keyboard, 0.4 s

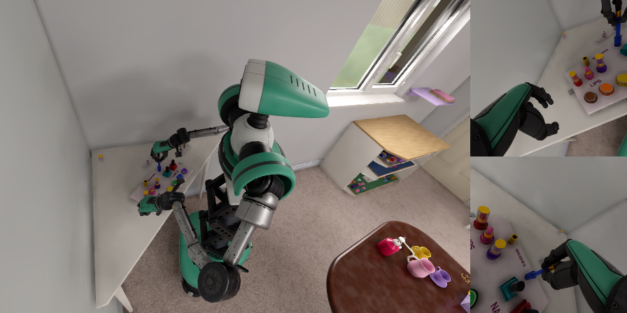R -212 911 791, -9 99 8, -98 -8 -16, 1, tips 15 38 124, 23 53 125, 5 55 125, -10 42 56, -22 42 51. L -166 897 476, 0 100 0, 96 0 -27, 38, tips 15 -21 125, 24 -73 126, 6 -73 126, -10 -40 66, -21 -39 60. Base. Camera 1019, 16 70 70, 97 -23 0

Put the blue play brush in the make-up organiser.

R> d1 f19 x1 thumb -2 -1 0
